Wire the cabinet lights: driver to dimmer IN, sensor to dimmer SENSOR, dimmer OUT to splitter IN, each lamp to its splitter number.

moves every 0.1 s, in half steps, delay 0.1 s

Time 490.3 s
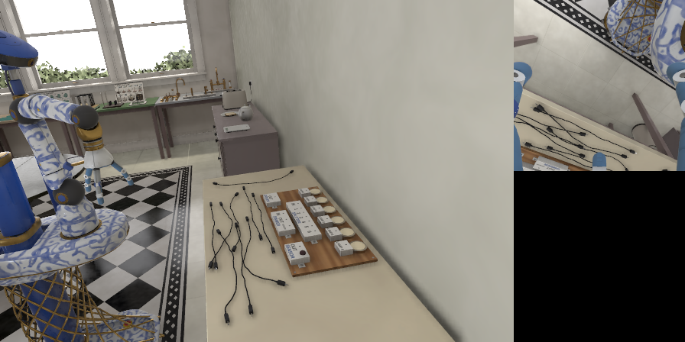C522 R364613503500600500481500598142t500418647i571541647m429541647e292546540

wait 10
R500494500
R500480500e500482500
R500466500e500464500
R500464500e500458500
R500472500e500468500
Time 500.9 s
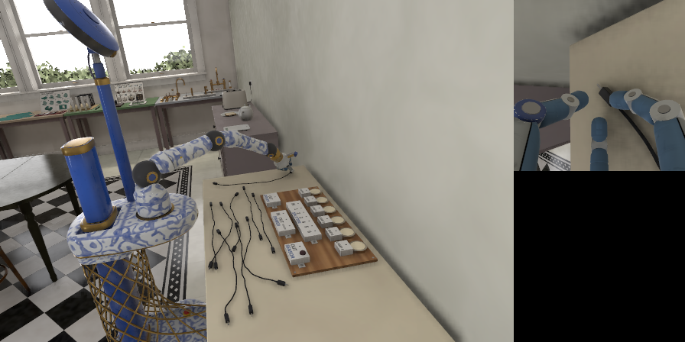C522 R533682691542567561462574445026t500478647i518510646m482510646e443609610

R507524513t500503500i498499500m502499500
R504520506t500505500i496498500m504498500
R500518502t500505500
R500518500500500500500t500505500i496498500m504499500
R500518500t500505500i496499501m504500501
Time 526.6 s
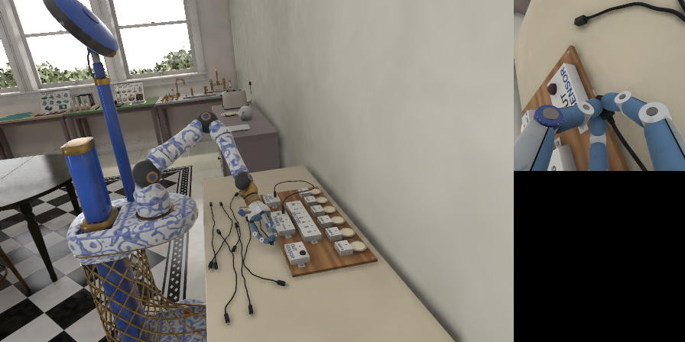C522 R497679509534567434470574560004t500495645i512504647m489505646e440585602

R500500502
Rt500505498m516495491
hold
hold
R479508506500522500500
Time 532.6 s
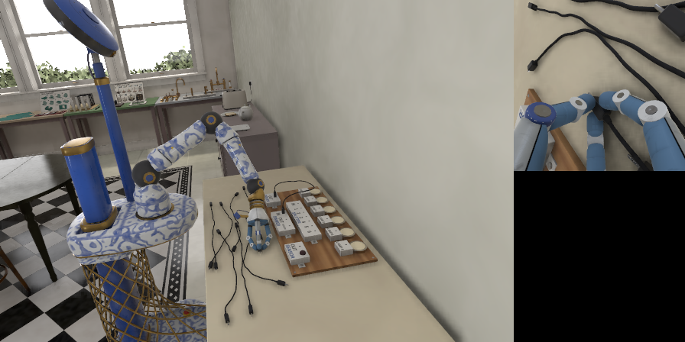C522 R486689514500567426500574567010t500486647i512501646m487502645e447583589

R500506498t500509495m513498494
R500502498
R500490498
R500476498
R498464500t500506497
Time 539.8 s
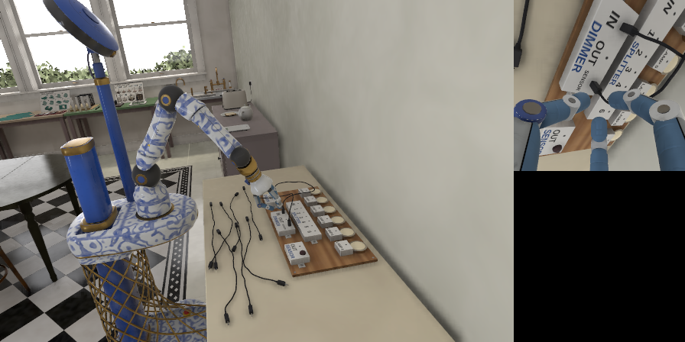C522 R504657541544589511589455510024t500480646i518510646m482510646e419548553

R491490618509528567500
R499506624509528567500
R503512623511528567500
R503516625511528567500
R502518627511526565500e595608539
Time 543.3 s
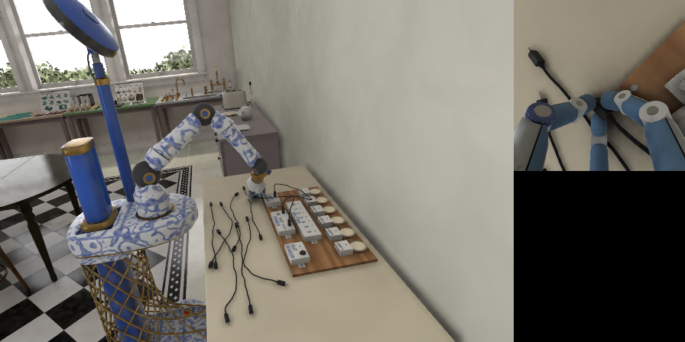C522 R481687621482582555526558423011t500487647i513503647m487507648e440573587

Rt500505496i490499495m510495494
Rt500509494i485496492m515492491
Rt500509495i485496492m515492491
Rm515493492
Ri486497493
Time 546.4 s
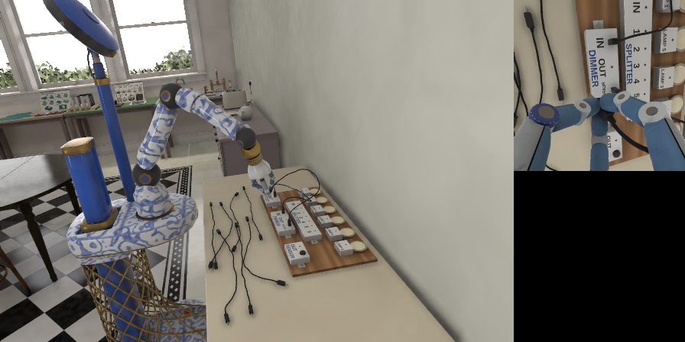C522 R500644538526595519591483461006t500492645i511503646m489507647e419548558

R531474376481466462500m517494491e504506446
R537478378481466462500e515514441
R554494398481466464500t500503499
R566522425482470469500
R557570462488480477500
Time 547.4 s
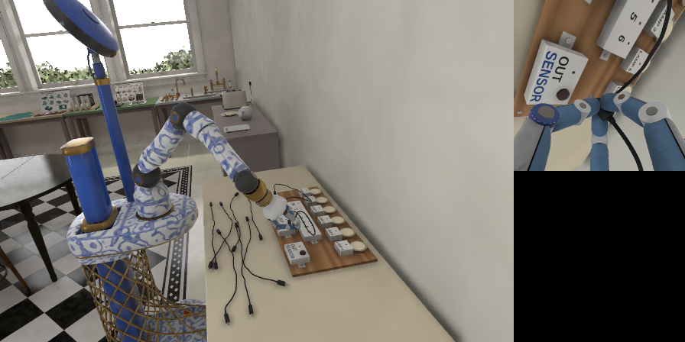C522 R520662501559579516579439508006t500492645i511503646m489507647e434563532

R500536504m517495490
R500512502e508506503
hold
hold
Ri482499491
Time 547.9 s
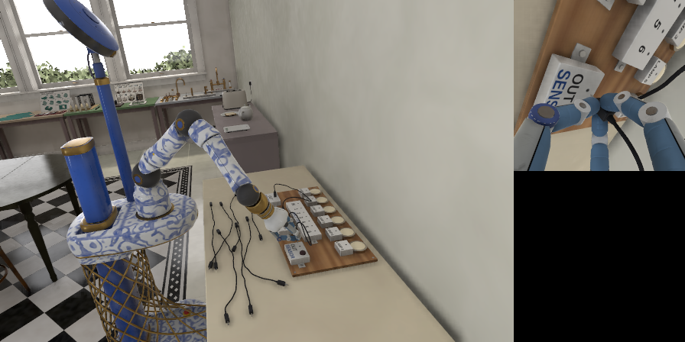C522 R520672501559579516579439508006t500492645i511503646m489507646e437568529

R500500502
R504510500500500502500
R506518498500500504500
R506518496t500501500i482498491m518495491
R506512496
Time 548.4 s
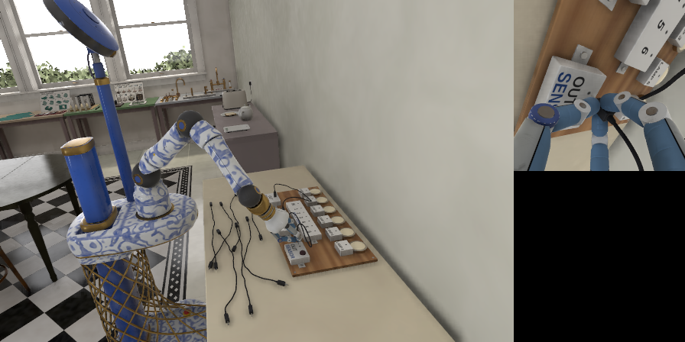C522 R521674501558580516580441508006t500492645i511503646m489507646e439569529

R502512498
R502514500m518495490
hold
hold
hold
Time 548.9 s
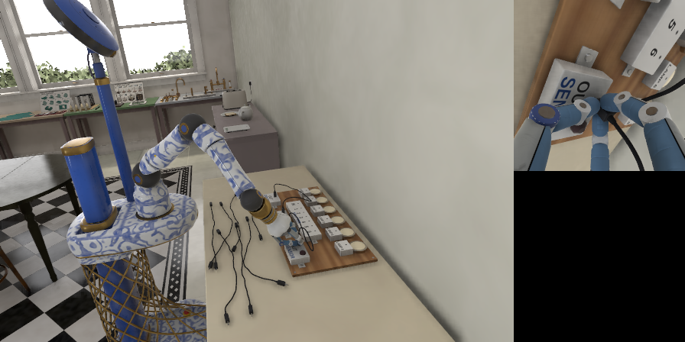C522 R522677501557580516580441508006t500492645i511503646m489508647e440571528

hold
R498504500t500503498i477496487m522492487
R498508500t500504498i476496486m523492486
R498512500i478497487m522492487
R498514500
R500516500i478497488
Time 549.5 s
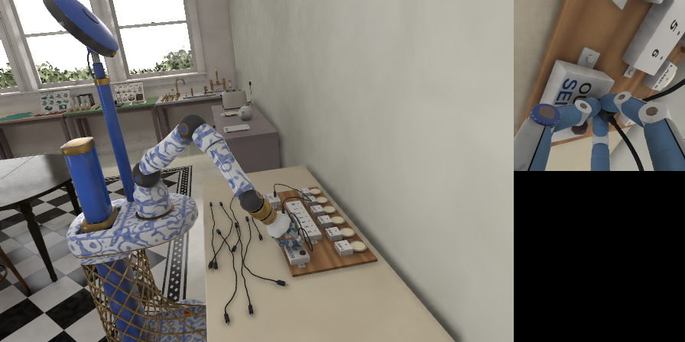C522 R521678501558580516580441508005t500493644i511503645m489508646e440572528

R500516500t500502499
R498512500
hold
Rt500501500
hold
Ri483496491m517493491
R500506500t500500499i494499498m506497498
R500500500t500499500i501500500m499500500
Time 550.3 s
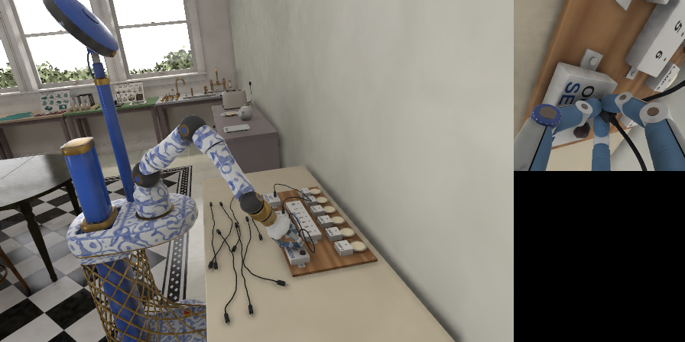C522 R522679501558580516580440508006t500494644i511505646m489509647e440572527

Rt500498500i501501500m499500500
R500498500t500498500m499501499
R498494500t500497500i501502499m499501499
R496486500t500493501i504503500m496502500
R492476497t500492502i505504501m496501500
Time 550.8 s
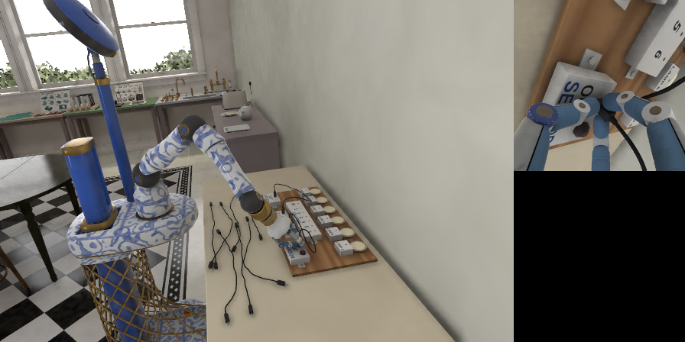C522 R521678501557580516580441508011t500491644i513506646m486510647e440572527

R486464497i503503501m497500500
R470444498t500493501i503503501m497500500
R454424501502500502500
R436412519504504504500m499500500
R430414547507508511500
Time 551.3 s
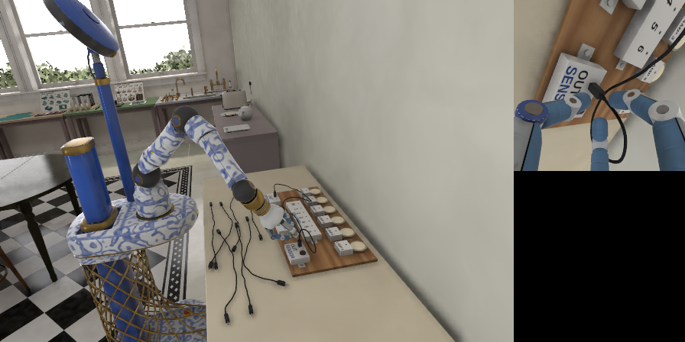C522 R515666500557580516580441508025t500480646i518510647m482511647e433563531

R434436583512516521500
R444466610520526530500
R457490621523532536500
R464504628527534540500
R466510630527534542500
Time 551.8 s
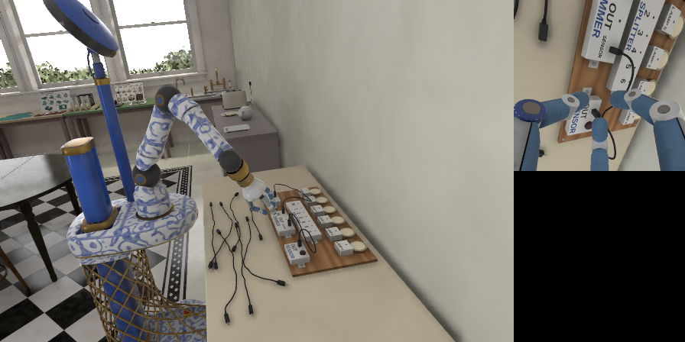C522 R498653523544588518590458486027t500479646i519511647m481511647e418548548

R466512632527534542500
R466512630527534540500e504504550
R468512630527534540500
R468512630527534540500
R466512630527534540500
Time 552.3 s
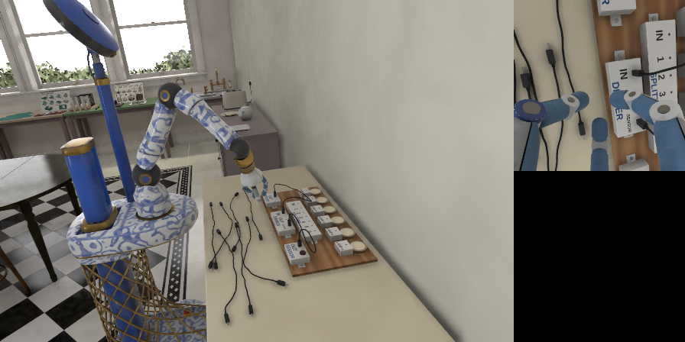C522 R488656557518594530587499451027t500479646i519511647m481511647e418548561

R464512628525534540500
R464512630527536540500
R466512630527536540500
R466514628527534540500
R466514630529534538500
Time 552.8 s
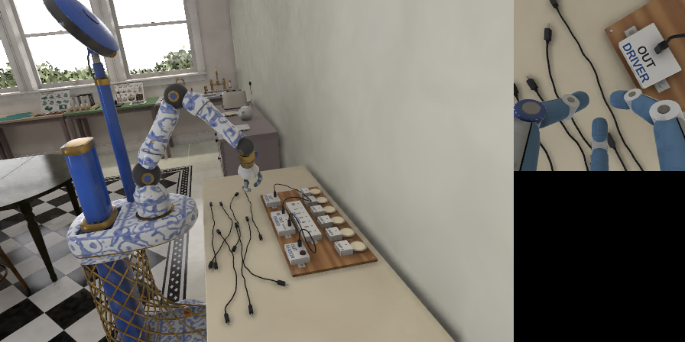C522 R478659592497587549560541431027t500479646i519511647m481511647e421550570

R464518628529536538500e522520534
R465526624525532536500
R469540618522528530500
R474556600516520521500
R480566577511512513500
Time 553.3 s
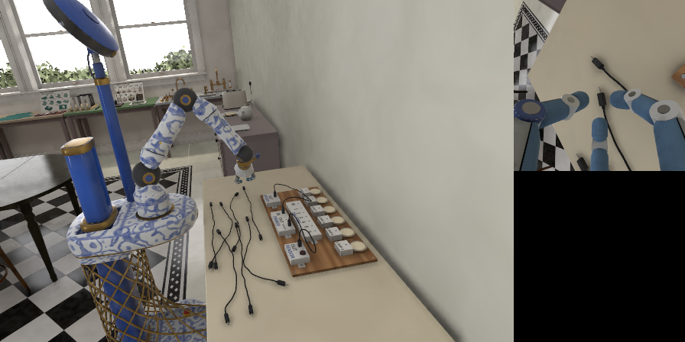C522 R469665626487571569520570431027t500479646i519511647m481511647e427556579

R488566551506506504500
R496558530
R499534512
R500512502
hold
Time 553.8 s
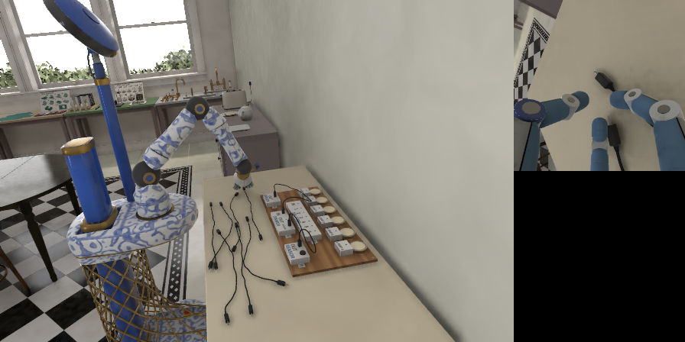C522 R465679639487567573511574434027t500479646i519511647m481511647e435566585

hold
R502508522
R501516542
R500522550
R501524542
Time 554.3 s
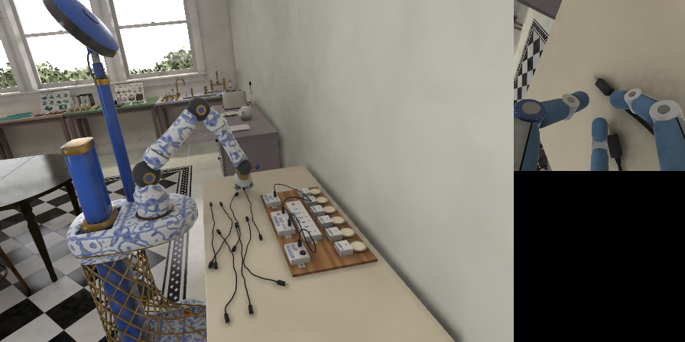C522 R466680641487567573512574434027t500479646i519511647m481511647e436568587

R502524528e506522523
R499522516t500502501i497499500m503498500
R500518506t500504501i495497500m505497500
R500516500t500505500m505497500
R500516500t500506500i495498500m505499500
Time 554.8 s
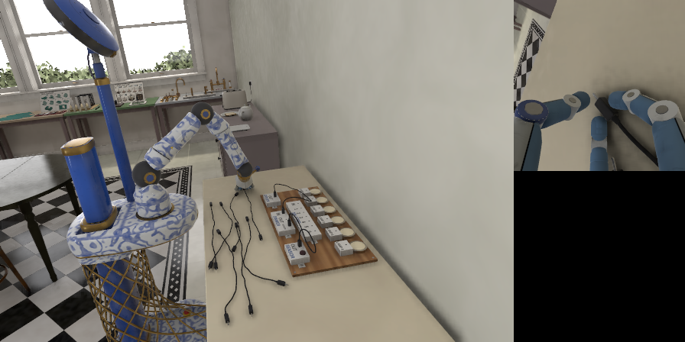C522 R466687650487567573512574434021t500481647i516508647m484508647e438573592

R500516500t500506500i495500501m505500501
Rt500505500i496502501m504502501
R498510502t500501500i499505501m502505501
Rt500505497i494503498m507503498
Rt500510495i488500495m511500495
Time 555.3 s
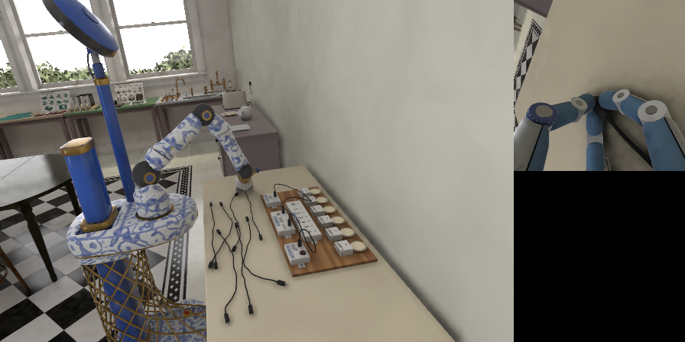C522 R466688649487567573512575434010t500486648i513501646m487501646e439574592

Rt500512494i485498493m514499493
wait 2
R498506502t500510495
R498496502
R498484502
R500470500t500507496m513497493
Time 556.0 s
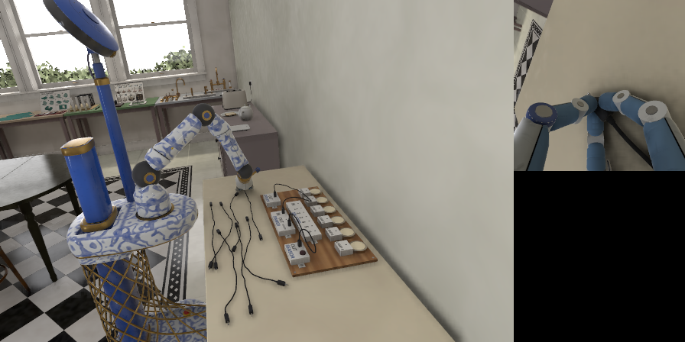C522 R466688650487567573512574434006t500490645i512502645m489502645e439574592

R500460498t500504498i486495492m514495492
R500464500m515495492
R500472500
R500482500i485495492m515496492
Rt500503499
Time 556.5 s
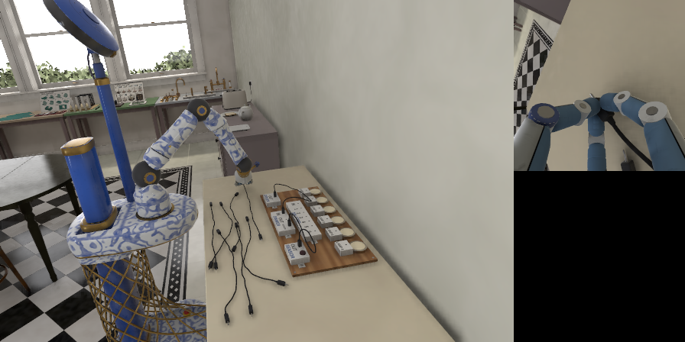C522 R466680650487567573512574434005t500492644i511503646m488503645e435568590

Ri485496492
Rm516496492
R502496496
R509476483500498498500
R521450463496496496500
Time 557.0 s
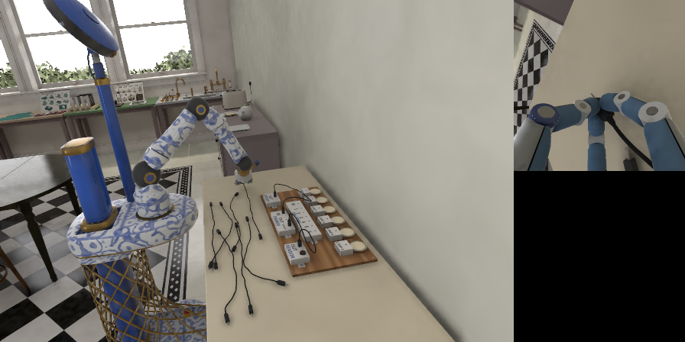C522 R466679649487567573512574434005t500492645i511503646m488503645e434568590

R530426446489486485500
R537414439480474472500t500502499m516497492
R541414433473466462500
R546418427467460457500i484497492
R550428424465458455500
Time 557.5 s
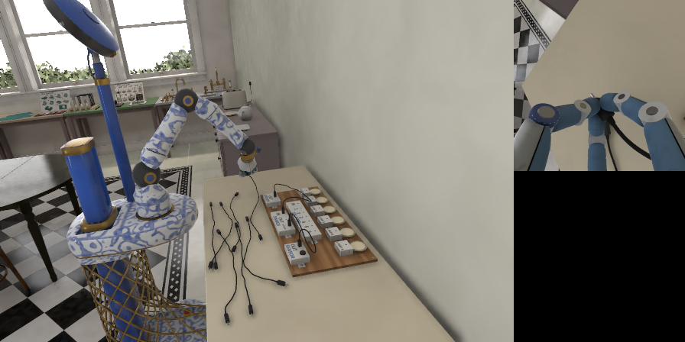C522 R474661635490578562536561429005t500492645i511503646m488503645e424556583

R554438422465458455500
R561448416465456453500
R563456412465456453500m516497492
R565464411465458453500i484497491e479488492
R565470411465458453500t500501499
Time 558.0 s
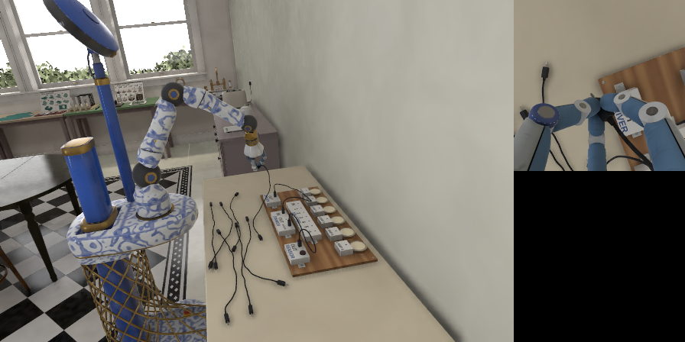C522 R489646613508593535579515441005t500492645i511503646m488503646e414549578

R567472411465458453500
R569474411465458453500
R573478415465458453500
R578488424465458453500m517498491
R588514451467460455500
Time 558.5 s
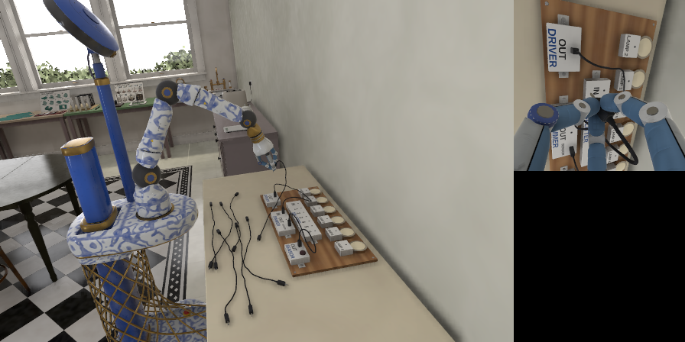C522 R508639589538591516591466478005t500492644i511503645m488503646e412546574

R588546477469464460500
R567584495478474470500
R536610501489484481500i483497491
R514612499497494492500
R504598500
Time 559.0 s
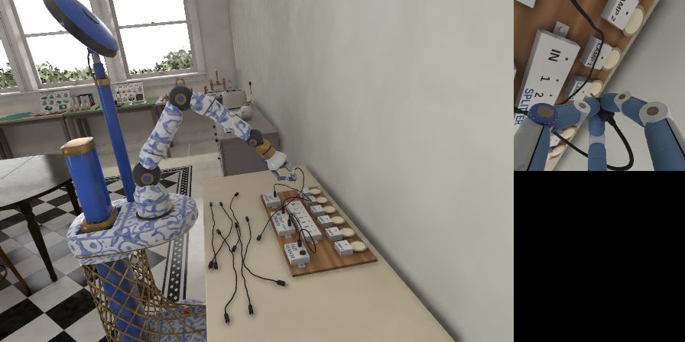C522 R527653582560579511578439512005t500492644i511504645m489503645e426554569

R500580502m517498491
R500562500
R500534500
hold
Rt500501500
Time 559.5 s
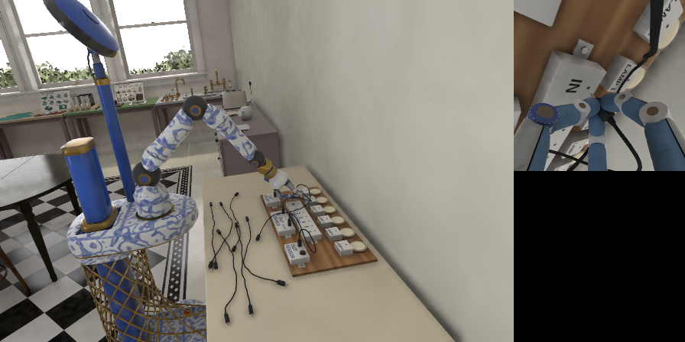C522 R528672582561578511578438512005t500492644i511504645m489503645e437562564

Rm518498491
hold
R500502500i482497490
R504510498
R508518497500500498500
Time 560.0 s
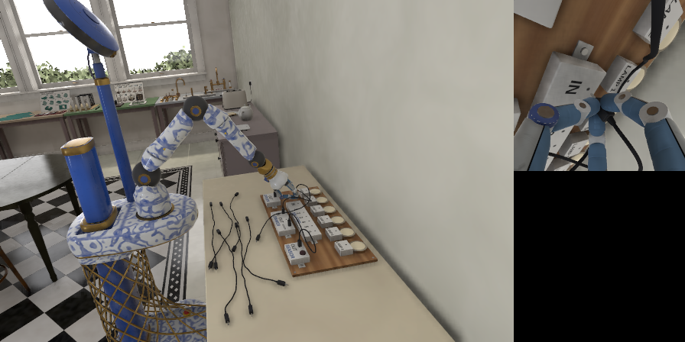C522 R528672582561578511577438512005t500492645i511504645m489503645e437562564

R508518497
R506512498
R502512498
R502514498m518497490
R502510498
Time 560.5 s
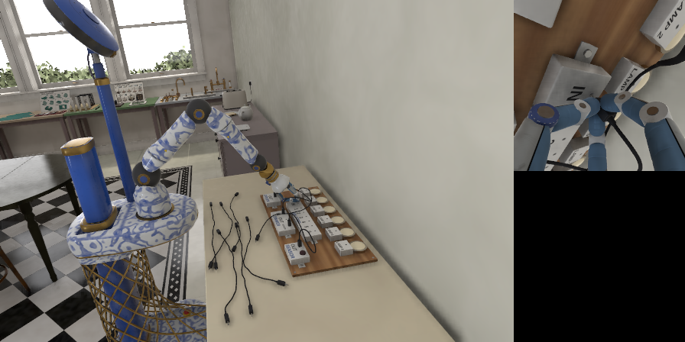C522 R529676582562578511577437512005t500492645i511504645m489503645e441565562

hold
R500502500
hold
hold
hold
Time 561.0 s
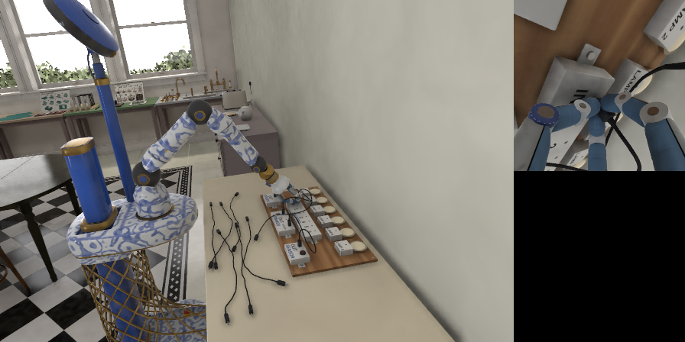C522 R529677582562578511577437512005t500492644i511504645m489503645e441566562

hold
hold
hold
hold
hold
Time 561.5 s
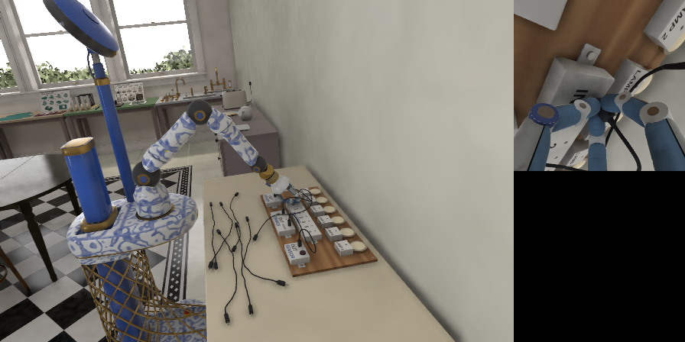C522 R529677582562578511577437512005t500492644i511504645m489503645e441566562

hold
hold
hold
R500504500
R498508500t500503499i480494488m522495487
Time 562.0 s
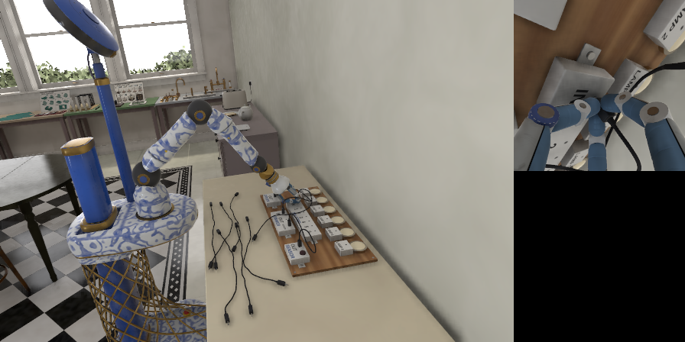C522 R529677582562578511577437512005t500492644i511504645m489503645e441566562

R498512500i479494487m522495486
R500514500m522495487
R500516500
R500514500
R500514500
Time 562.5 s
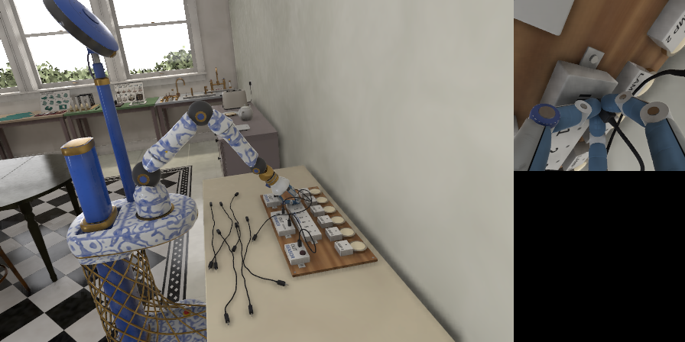C522 R529679582562577511577437512004t500493644i511505645m489504645e442567562

Rt500501500
hold
hold
R500506500i488496494m511497494
R500500500i499500500m501500500
R500500500t500499500i501500500m499500500
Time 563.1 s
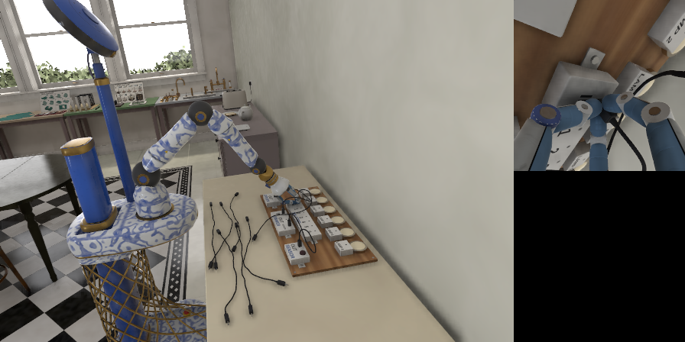C522 R529679582562578511577437512005t500494644i512506645m489505645e442567561

R500498500t500498500i501501500m499501500
R500494500t500497500i501501500m499501500
R496488500t500497500i502501500m499501500
R492478497t500496500i503502500m497502500
R486464497t500498500i501501500m499501500
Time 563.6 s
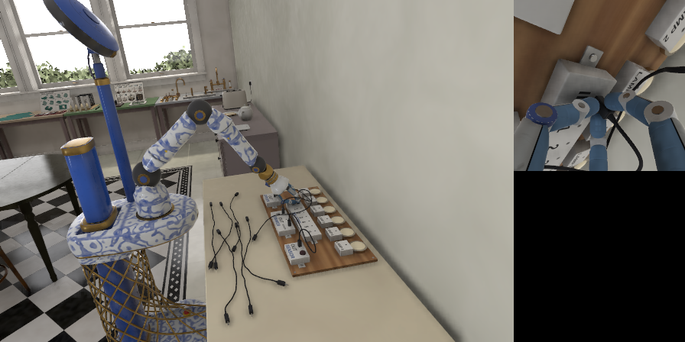C522 R529677582562578511577437512010t500491644i514507646m486506646e441566562

R472442496t500492501i504503500m496503500
R456422495498498502500t500491502i502502501
R447412490489492513500t500492502i502502501m497503501
R445408488480484527500
R447418484471476540500t500498501i501501500
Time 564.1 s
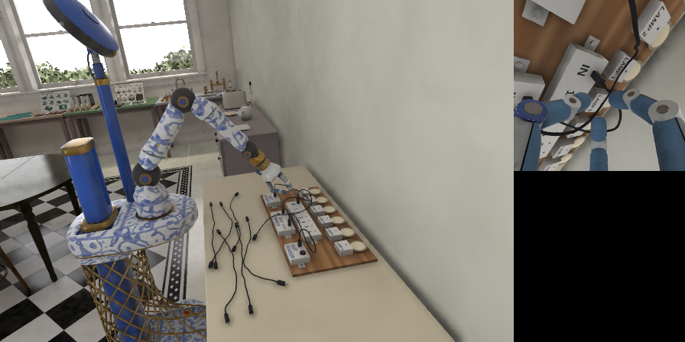C522 R520662580559580510579440516023t500481646i518509647m482509646e427554566

R448436472460470549500
R449460456456468553500
R448482446456468555500
R452506440456466557500
R461524439456466557500
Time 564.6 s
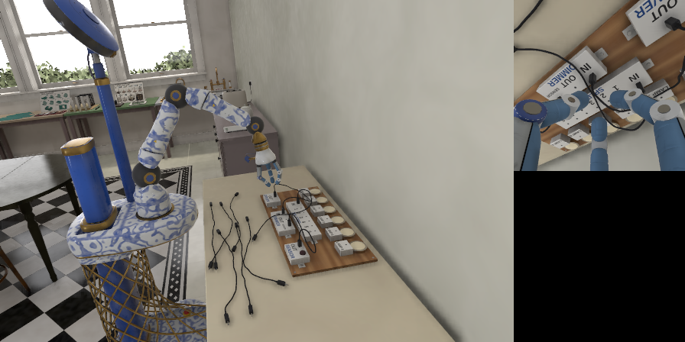C522 R503648569516598488583493555026t500479647i519510647m482510647e419551576

R464538439456468555500
R468546441456468555500
R470552446456466555500
R474560450458466553500
R474570452460470547500e553586548
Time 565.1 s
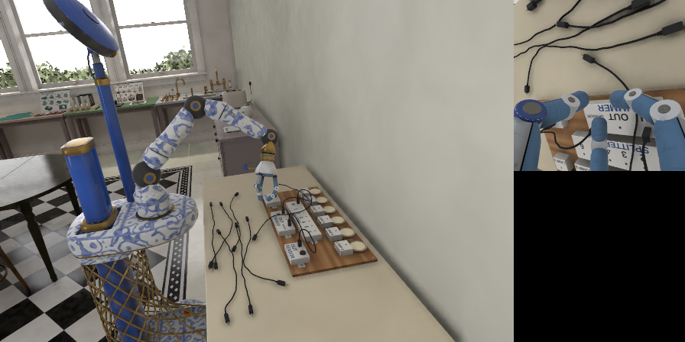C522 R493659553479584450551553568026t500479647i519510647m482510647e434565584

R477576458467476538500
R482572469480486523500
R490558479
R495532488
R498512496
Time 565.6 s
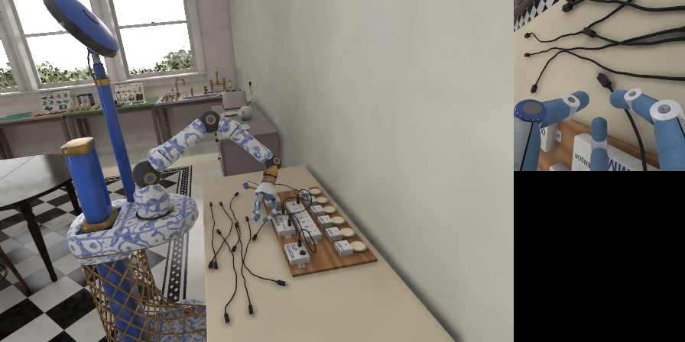C522 R488676543470567432527574561026t500479647i519510647m482510647e444582592

hold
hold
R488510477506502498500
R478522452512502495500
R474528444517504493500
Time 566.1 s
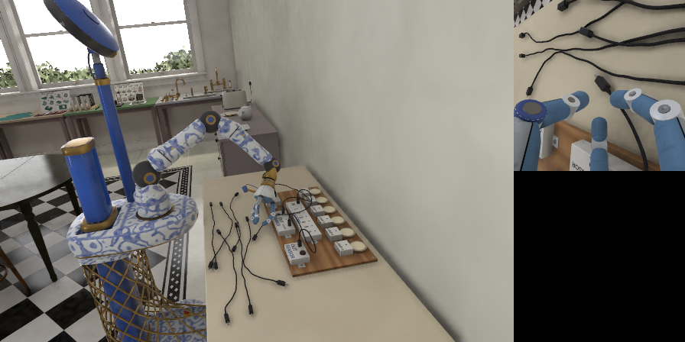C522 R486679540470569434528572563026t500479647i519510647m482510647e445582591

R478530450515504493500
R484530467510502495500
R491526481t500503500i497499500m503499500
R497522492t500505500i495498500m505497500
R498520498t500505500
